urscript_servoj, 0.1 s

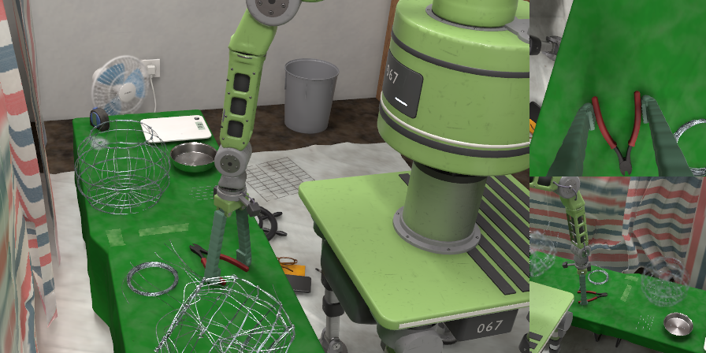R joints 27 109 66 -1 5 34, 468 -207 19, 0 0 -100, 87 49 0, 88. Torso joints 8. Camera 853 1121 1111, -28 -81 -51, -95 29 6
servoj([0.4778, 1.9090, 1.1539, -0.0172, 0.0800, 0.5972])
rq_move(96)
set_torso([0.008])

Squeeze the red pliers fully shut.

servoj([0.4749, 1.9082, 1.1584, -0.0111, 0.0763, 0.5940])
rq_move(114)
